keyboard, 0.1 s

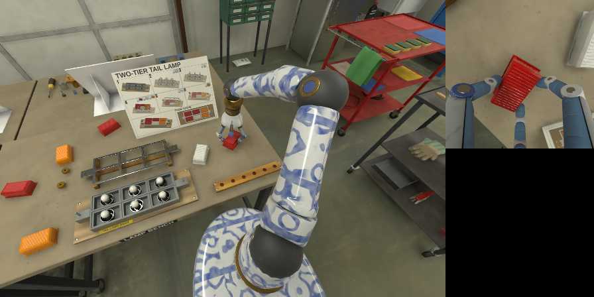R 38 643 564, 0 100 0, -83 -1 56, 61, tips 0 -42 147, 31 19 146, -32 19 146. Base. Camera 1548, 0 79 61, 100 0 0

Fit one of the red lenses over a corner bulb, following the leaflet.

> a9 r20 s7 e1 x15
